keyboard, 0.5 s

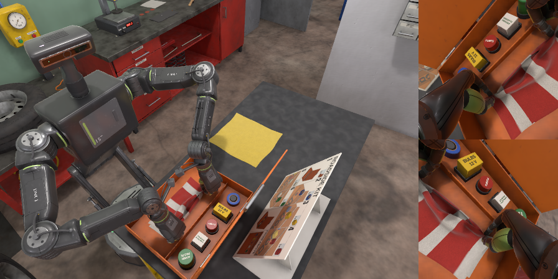R -186 901 389, -31 94 16, 84 35 -43, 0, tips 16 38 124, 17 54 124, 6 45 63, -10 43 56, -22 42 51. L -66 901 557, -24 94 25, -64 -35 68, 0, tips 16 -37 123, 17 -53 123, 6 -45 63, -10 -43 56, -22 -42 51. Base. Camera 932, -4 73 68, 100 5 0

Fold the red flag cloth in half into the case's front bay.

L> z15 thumb -2 20 4 index -3 -22 4 middle 0 1 6 ring 0 2 8 little 1 3 7
